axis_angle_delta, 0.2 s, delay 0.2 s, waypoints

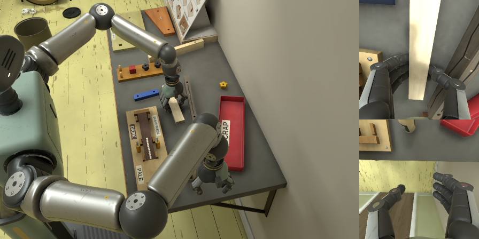R 562 -270 161, 0 2 -100, 100 -1 0, 60, tips 0 -39 145, 23 38 147, 0 38 147, -23 38 147. L 591 249 20, 0 1 -100, 100 -2 0, 35, tips 0 26 144, 23 -27 146, 0 -27 146, -23 -27 146. Base. Camera 340 -758 1132, 17 63 -76, 95 -31 -5

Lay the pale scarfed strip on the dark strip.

right position: 0.0 0.0 0.0; gripper: 6.0; thumb: 0.0 -0.1 0.0; middle: 0.0 0.0 0.0; ring: 0.0 0.0 0.0
left position: 0.0 0.0 1.5; rotation: -0.53 0.85 0.02 0.7; gripper: 2.0; thumb: 0.0 -2.8 -1.3; index: 0.0 1.7 -0.5; middle: 0.0 1.7 -0.5; ring: 0.0 1.7 -0.5
base: 0.0 0.0 0.0
